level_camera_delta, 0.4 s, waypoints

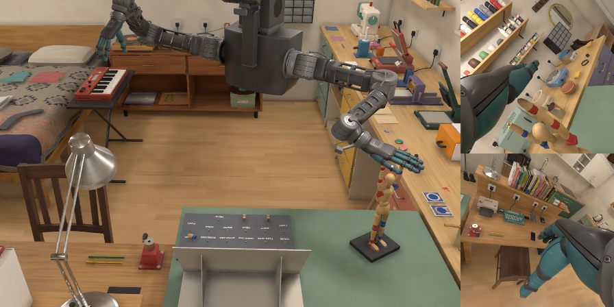R -482 577 1741, 0 100 0, -52 0 -85, 96, tips 15 -12 123, 21 106 124, 4 106 125, -13 107 122. L 541 814 1196, 48 87 -10, -65 43 62, 30, tips 56 -104 75, 26 -143 97, 4 -154 102, -17 -145 98. Base. Camera 1186, 0 52 85, 100 0 0

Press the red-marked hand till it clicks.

R500499500t500500500i500500500 L502512498484487508499t500500500i500501501 B500500500
